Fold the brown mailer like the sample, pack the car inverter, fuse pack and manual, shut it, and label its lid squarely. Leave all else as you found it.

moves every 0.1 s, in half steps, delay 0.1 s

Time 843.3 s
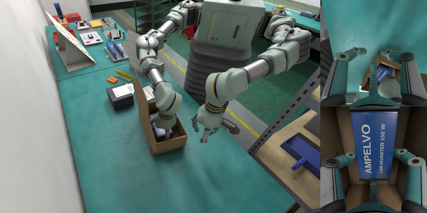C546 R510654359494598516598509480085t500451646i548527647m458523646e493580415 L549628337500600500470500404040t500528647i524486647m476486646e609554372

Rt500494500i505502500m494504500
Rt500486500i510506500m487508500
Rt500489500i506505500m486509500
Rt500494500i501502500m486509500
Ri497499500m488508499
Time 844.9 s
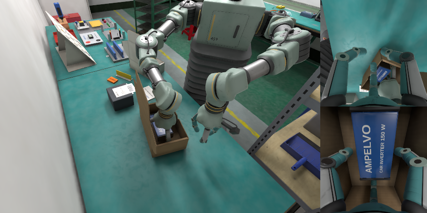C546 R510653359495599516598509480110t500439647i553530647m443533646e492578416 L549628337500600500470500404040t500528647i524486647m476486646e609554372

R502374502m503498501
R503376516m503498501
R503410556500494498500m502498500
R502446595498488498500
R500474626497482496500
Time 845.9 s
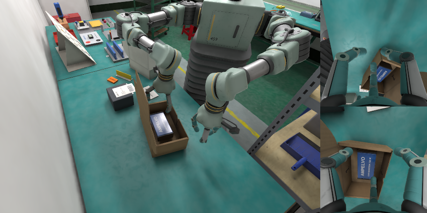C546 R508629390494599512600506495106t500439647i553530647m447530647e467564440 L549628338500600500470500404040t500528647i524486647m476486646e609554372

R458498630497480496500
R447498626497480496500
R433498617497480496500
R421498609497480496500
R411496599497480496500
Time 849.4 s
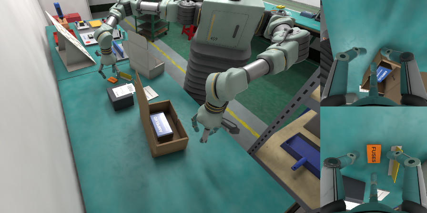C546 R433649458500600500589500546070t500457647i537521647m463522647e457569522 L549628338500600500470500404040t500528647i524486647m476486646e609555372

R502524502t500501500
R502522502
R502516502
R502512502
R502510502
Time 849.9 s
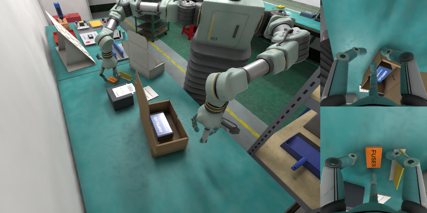C546 R433654459500600500589500546067t500458647i536521647m464521647e456569521 L549628338500600500470500404040t500528647i524486647m476486646e609555372

R502508502
R502506502
hold
hold
hold
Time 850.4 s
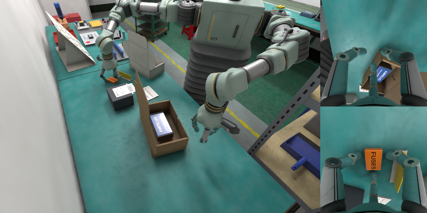C546 R433656459500600500589500546067t500458647i536521647m464521647e456569520 L549628338500600500470500404040t500528647i524486647m476486646e609555372

hold
hold
hold
R504496499
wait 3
Rt500502500i498499500m502499500
Rt500505500i495497500m505497500
Rt500505500
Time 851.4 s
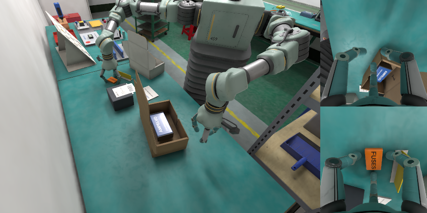C546 R433656458500600500589500546063t500460647i534520647m466520647e456569520 L549628338500600500470500404040t500528647i524486647m476486646e609555372

Rt500505500i495497500m505497500
Rt500505500i495497500m505497500
Rt500505500i495497500m505497500
Rt500505500i495497500m505497500
Rt500505500i495497500m505497500
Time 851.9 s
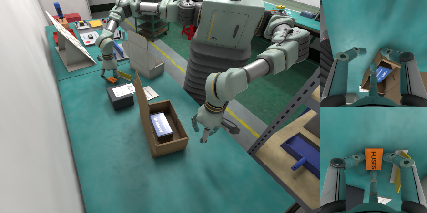C546 R433656458500600500589500546047t500468647i527516647m473515647e456569520 L549628338500600500470500404040t500528647i524486647m476486646e609555372

Rt500502500i498499500m502499500
Rt500504499i494496498m506497498
Rt500509497i487493495m512493495
Rt500514495i482489492m518490492
Rm516491493
Rm513493494
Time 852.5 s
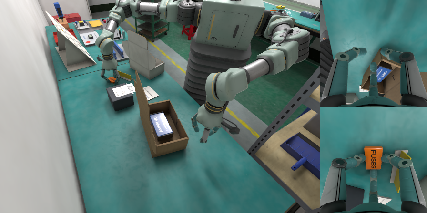C546 R433656458500600500589500546040t500470646i524515646m478513646e456569520 L549628338500600500470500404040t500528647i524486647m476486646e609555372

Ri485489493m512493495
hold
Ri485488493
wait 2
R502484500
R502468500
R502430500t500513495i486487492m512494495
R504398501
R515376495500502500500
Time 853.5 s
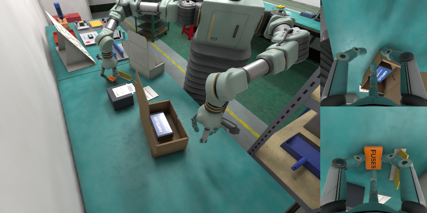C546 R433650458500600500589500546040t500470646i524514646m478513645e457568522 L549628338500600500470500404040t500528647i524486647m476486646e609555372

R533376483500506500500
R563406465500510500500
R590440448500516500500
R610472438500518500500
R617488432500520500500
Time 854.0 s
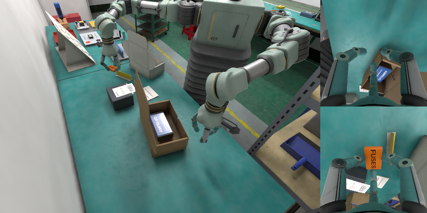C546 R443631452500600500592501540040t500470646i524514646m478513645e456567521 L549628338500600500470500404040t500528647i524486647m476486646e609555372

R621496432500520500500
R621498432500520500500i486486493m511493495e477494415 Le491504504
R621498432500520498500e479492404
R619496432500520498500e483488393
R619496432500520498500e488488384
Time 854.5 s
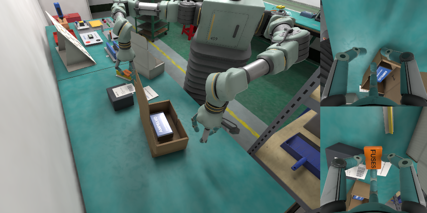C546 R467630438499600500596501527040t500470646i525514646m478512645e452566505 L549628338500600500470500404040t500528647i524486647m476486646e609554372

R618496428500520500500i486487493m510494496
R618496424500520500500
R613498419500520500500
R607498414500522498500
R600498405500522498500
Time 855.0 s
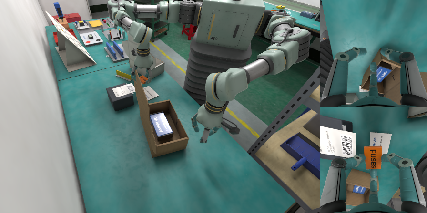C546 R491630422499600500599501513040t500470646i525514646m478512645e452565477 L549628338500600500470500404040t500528647i524486647m476486646e609554372

R588496397500522498500m509494497
R576496387498520500500
R562496380498520500500e550502370
R551496374498520500500e556500379
R538498370498520500500e562500388
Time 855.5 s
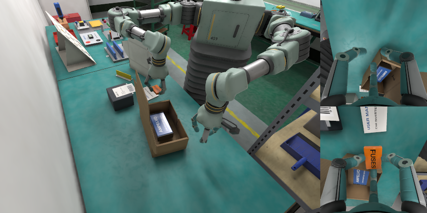C546 R507630400500600500600500498040t500470646i525514646m478512646e461566449 L549628337500600500470500404040t500528647i524486647m476486646e609554372

R527498368498520500500e563504396
R517500366498520500500e567506403
R508500366498520500500i486486493m508494497e569504407
R500512374498518500500
R495526389498516500500
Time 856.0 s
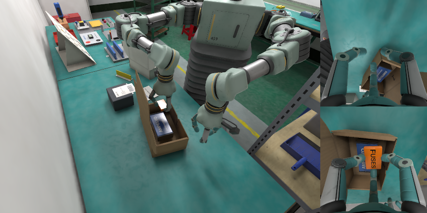C546 R511631372500600500599500484040t500470646i525514646m478512646e475566430 L549628338500600500470500404040t500528647i524486647m476486646e609554372

R496556425500512500500
R497578462
R498580490
R500562502
R501534504
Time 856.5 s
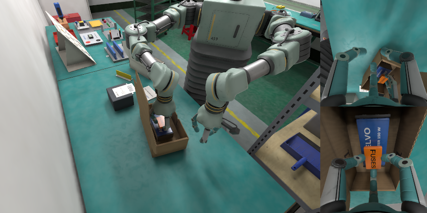C546 R510643360500600501597500478040t500470646i525513646m478512646e481574423 L549628337500600500470500405040t500528647i524486647m476486646e609554372

hold
R502502502t501514495m507494497
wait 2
Rt501510497i489490495m505496498
Rt500504499i496496498m502499499
Rt500499500i501500500m499500500
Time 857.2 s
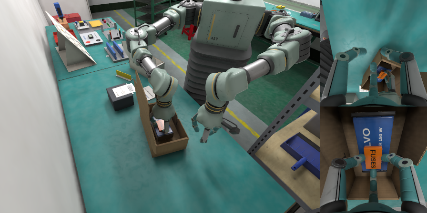C546 R510646360500600500597500478041t500469646i525514646m477513646e481576423 L549628338500600500470500404040t500528647i524486647m476486646e609554372

Rt500498500i502501500m498501500
Rt500497500i503501500m497501500
Rt500496500i503502500m496502500
Rt500489500i510506500m488508500
Rt500492500m488507500
Rm491506500
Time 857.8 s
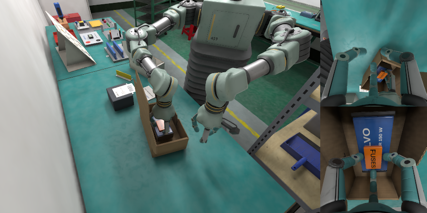C546 R510646360500600500597500478059t500460647i533518647m469517646e481576424 L549628338500600500470500404040t500528647i524486647m476486646e609554372

hold
Rt500499500
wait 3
R502494502
hold
R502488502
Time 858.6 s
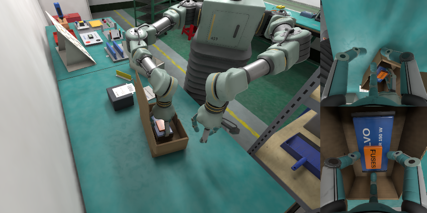C546 R510646360500600500597500478070t500457647i537521646m463521646e481576424 L549628338500600500470500404040t500528647i524486647m476486646e609554372

R502466502
R502440502
R502418502
R502414510500502502500
R507432546503510507500
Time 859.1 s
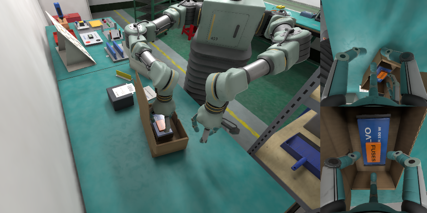C546 R510635360500600500597500478070t500457647i537521646m463521646e480569424 L549628338500600500470500404040t500528647i524486647m476486646e609554372

R513456585509520513500
R513476618511530516500
R507484631512534518500
R497488633514534520500
R489492633514534520500
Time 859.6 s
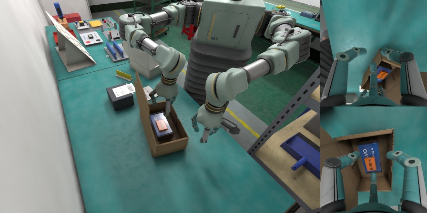C546 R511629381490599507591512460070t500457647i537521646m463521646e473564432 L549628338500600500470500404040t500528647i524486647m476486646e609554372

R479494631514534520500
R470496630514536520500
R462498628514536520500
R453498623514536520500
R444498619516534519500
